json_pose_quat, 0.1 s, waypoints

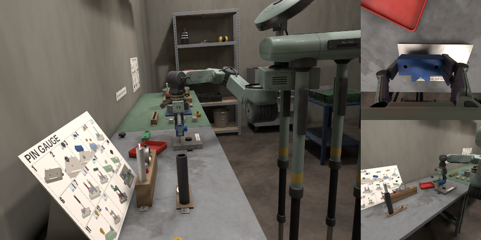R 594 -45 79, 0 0 -100, 18 -98 0, 90. Base. Camera 371 1189 446, 17 -95 -25, -99 -16 -7
{"arm": {"position": [0.594, -0.045, 0.079], "rotation": [0.001, -0.996, -0.093, 0.001], "gripper": 0.090}, "base": [0.000, 0.000, 0.000]}

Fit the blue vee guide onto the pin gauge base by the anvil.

{"arm": {"position": [0.594, -0.045, 0.054], "rotation": [0.005, -0.996, -0.093, 0.002], "gripper": 0.078}}
